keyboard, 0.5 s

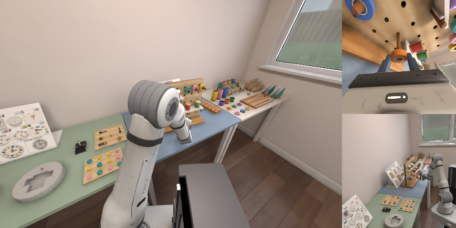R 84 489 635, 5 23 97, 48 -86 17, 45. Base. Head -93 35. Camera 616, 0 57 82, 100 0 0

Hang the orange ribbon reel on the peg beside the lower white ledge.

> a9 w22 i1 j1 x10
